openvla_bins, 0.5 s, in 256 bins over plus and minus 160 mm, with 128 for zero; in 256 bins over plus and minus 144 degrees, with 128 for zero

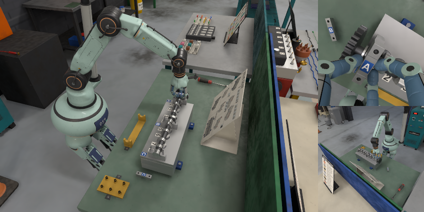R 117 -63 1219, 8 65 76, -33 73 -60, 16, tips 0 -23 147, 10 8 143, -8 9 143. Base. Camera 945, -2 -75 -66

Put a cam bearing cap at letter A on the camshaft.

128 124 124 128 128 128 34 128 127 128 128 128 128 128 128 128 128 128 128
